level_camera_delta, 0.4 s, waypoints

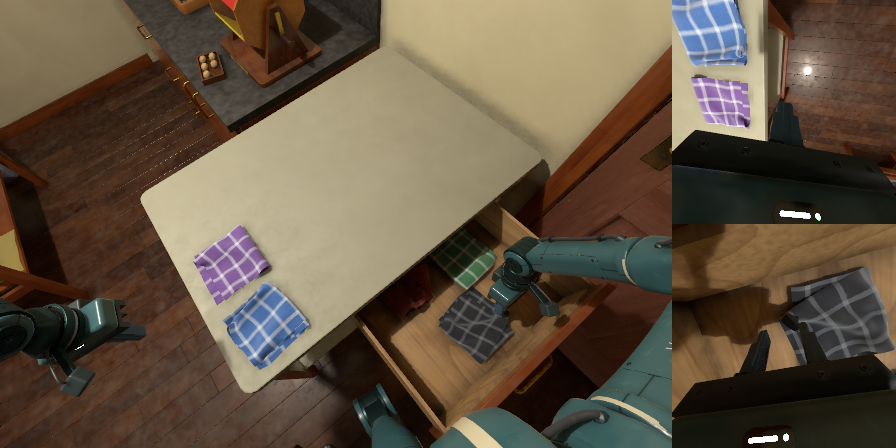R 342 806 156, 13 96 -25, -80 -4 -59, 41. L -405 548 67, 14 99 9, -87 17 -46, 0. Base. Camera 1505, -8 90 43, 100 9 0

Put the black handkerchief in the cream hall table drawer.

R510531496498499496500 L500500500 B500500500
